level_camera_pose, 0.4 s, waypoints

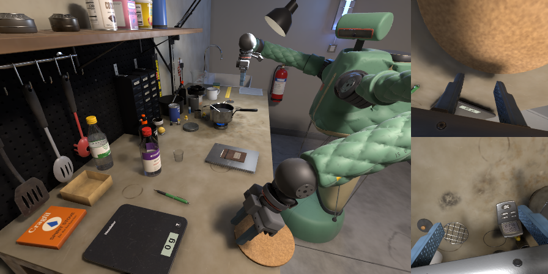R 226 287 1162, 0 100 0, -25 0 -97, 110. L 97 467 319, -52 85 -4, 12 3 -99, 45. Camera 506, 1 50 86, 100 -2 0
R556572541500600500475500403110 L524617330448585496512503401045

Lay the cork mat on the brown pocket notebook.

R557572541 L534611332434575503525526407045
